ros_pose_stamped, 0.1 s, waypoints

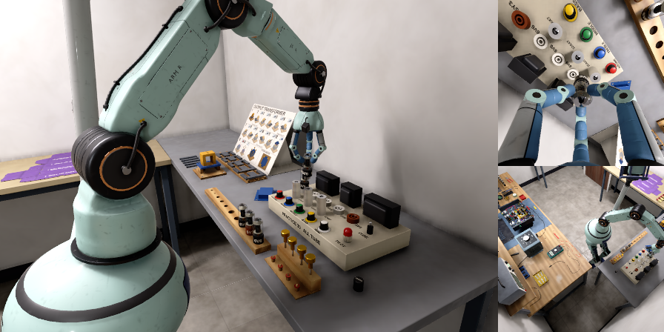R 519 151 196, -1 -1 -100, -33 94 0, 23, tips 0 -19 146, 17 10 146, -17 10 145. Base. Camera -5 -586 493, 38 86 -33, 91 -42 -5
pose: {position: {x: 0.5188, y: 0.1508, z: 0.1961}, orientation: {x: 0.168, y: -0.986, z: 0.002, w: 0.006}}
gripper: {position: 0.0228}
thumb: {thumb_x: 0.0000, thumb_y: -0.0190, thumb_z: 0.1456}
index: {index_x: 0.0166, index_y: 0.0099, index_z: 0.1456}
middle: {middle_x: -0.0172, middle_y: 0.0098, middle_z: 0.1454}
base: {forward: 0.0000, left: 0.0000, turn_left: 0.000}

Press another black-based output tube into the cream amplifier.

pose: {position: {x: 0.5349, y: 0.1470, z: 0.1814}, orientation: {x: 0.188, y: -0.982, z: 0.004, w: 0.001}}
gripper: {position: 0.0080}
thumb: {thumb_x: 0.0000, thumb_y: -0.0048, thumb_z: 0.1391}
index: {index_x: -0.0022, index_y: -0.0009, index_z: 0.1346}
middle: {middle_x: 0.0009, middle_y: -0.0005, middle_z: 0.1354}
base: {forward: 0.0002, left: 0.0000, turn_left: 0.000}
